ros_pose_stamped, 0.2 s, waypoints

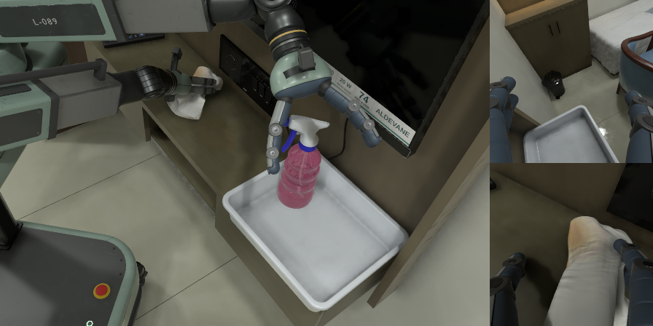R 381 448 750, 20 78 -59, 98 -17 11, 111, tips 0 -67 149, 12 60 152, -12 64 150. L 684 -25 1069, 42 -77 -48, -91 -34 -25, 126, tips 0 75 145, 12 -74 147, -12 -74 147. Camera 597 -493 1561, -3 65 -76, 99 14 8
right_pose: {position: {x: 0.3812, y: 0.4485, z: 0.7502}, orientation: {x: -0.666, y: -0.592, z: -0.376, w: 0.254}}
right_gripper: {position: 0.1112}
right_thumb: {thumb_x: 0.0000, thumb_y: -0.0666, thumb_z: 0.1485}
right_index: {index_x: 0.0115, index_y: 0.0597, index_z: 0.1515}
right_middle: {middle_x: -0.0115, middle_y: 0.0638, middle_z: 0.1498}
left_pose: {position: {x: 0.6841, y: -0.0250, z: 1.0691}, orientation: {x: 0.669, y: -0.540, z: 0.472, w: 0.195}}
left_gripper: {position: 0.1261}
left_thumb: {thumb_x: 0.0000, thumb_y: 0.0752, thumb_z: 0.1454}
left_index: {index_x: 0.0115, index_y: -0.0741, index_z: 0.1465}
left_middle: {middle_x: -0.0115, middle_y: -0.0741, middle_z: 0.1465}

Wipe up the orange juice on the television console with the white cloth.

right_pose: {position: {x: 0.3825, y: 0.4457, z: 0.7614}, orientation: {x: -0.666, y: -0.592, z: -0.376, w: 0.254}}
right_gripper: {position: 0.1261}
right_thumb: {thumb_x: 0.0000, thumb_y: -0.0750, thumb_z: 0.1455}
right_index: {index_x: 0.0115, index_y: 0.0906, index_z: 0.1383}
right_middle: {middle_x: -0.0115, middle_y: 0.0757, middle_z: 0.1461}
left_pose: {position: {x: 0.6841, y: -0.0254, z: 1.0691}, orientation: {x: 0.669, y: -0.541, z: 0.472, w: 0.195}}
